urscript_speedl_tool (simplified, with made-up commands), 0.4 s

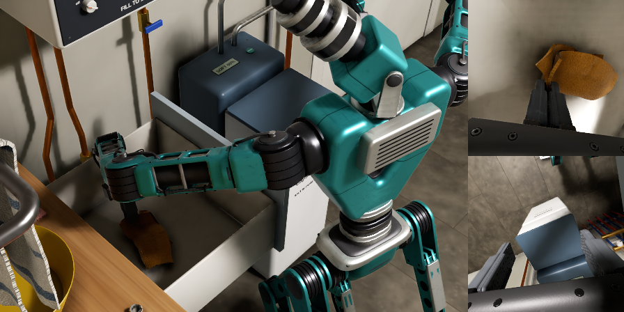R 263 1023 1413, 0 100 0, -84 0 -54, 94. L -254 1356 1136, 17 96 -23, 57 -29 -77, 7. Camera 2041, 0 71 71, 100 0 0

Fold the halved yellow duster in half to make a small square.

right: speedl(in_tool([0.000, 0.000, 0.000, 0.00, 0.00, 0.00]), a=5)
right: rq_move(0)
left: speedl(in_tool([-0.002, -0.043, 0.038, -0.01, 0.00, 0.00]), a=5)
left: rq_move(234)
